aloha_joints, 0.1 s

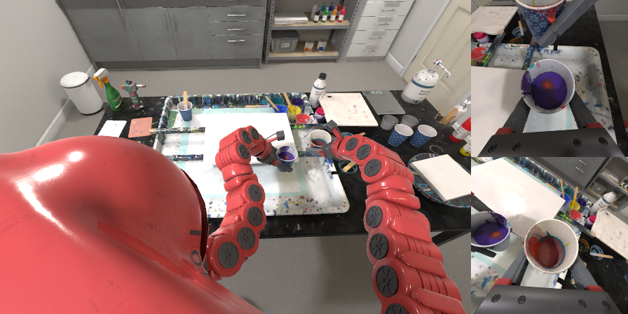R joints 10 24 -21 5 12 -18 127, 750 208 199, 39 60 -69, 91 -34 23, 60. L joints 54 6 -30 24 -14 -36 103, 651 265 140, 58 -40 -71, -56 -83 0, 59. Torso joints 716. Camera 141 53 817, 46 43 -78, 68 -73 0
[0.950, 0.108, -0.524, 0.422, -0.250, -0.631, 1.791, 0.74, 0.167, 0.415, -0.361, 0.079, 0.208, -0.312, 2.215, 0.76, 0.716]

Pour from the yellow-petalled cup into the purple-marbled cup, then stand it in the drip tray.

[1.021, 0.111, -0.523, 0.409, -0.257, -0.588, 1.890, 0.72, 0.141, 0.426, -0.322, 0.028, 0.283, -0.254, 2.343, 0.74, 0.717]
